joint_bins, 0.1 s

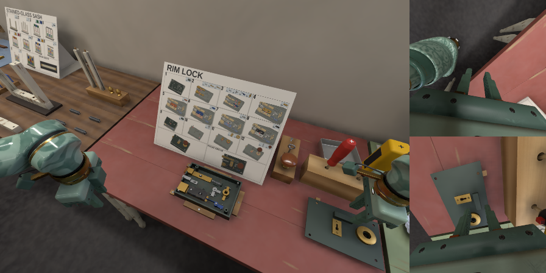R joints 102 85 -121 125 -130 79 -44, 344 -392 70, 1 0 -100, 91 -42 1, 32. L joints 71 65 -80 128 -141 102 -53, 376 273 97, 0 0 -100, 99 11 0, 28. Torso joints 291. Base. Head 0 48. Camera 164 0 565, 67 0 -74, 0 -100 0

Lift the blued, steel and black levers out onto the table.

134 132 135 133 130 142 121 74 131 112 124 123 124 133 126 65 128 128 128 128 128 128
